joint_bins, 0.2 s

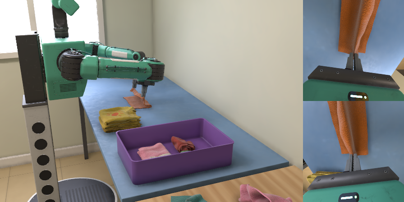R joints 82 4 -95 82 93 -85 -11, 522 100 83, -19 1 -98, 98 -1 -19, 3. L joints 69 55 -78 105 85 -95 -41, 524 306 84, -19 0 -98, -98 0 19, 4. Torso joints 633. Base. Camera -58 -1732 740, 31 89 -34, 94 -33 -2

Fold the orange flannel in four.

122 128 128 129 133 127 130 0 128 130 121 131 134 128 130 14 129 128 128 128
